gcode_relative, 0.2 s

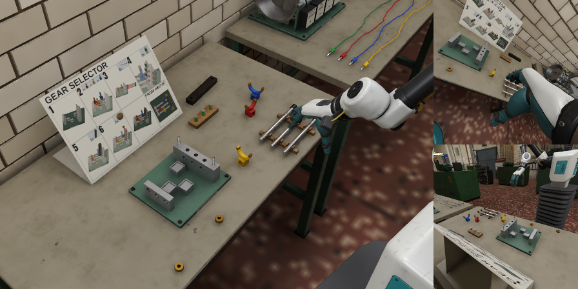R 425 -203 1124, 2 0 -100, 100 0 2, 96, tips 15 -12 123, 21 106 124, 4 106 125, -13 107 122, -28 104 102. Base. Camera -43 526 1954, 52 -46 -72, -65 -76 1

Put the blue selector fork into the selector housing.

G91 G1 X7.7 Y-10.8 Z7.3 A-0.5 B-1.8 C-0.5 S96.0
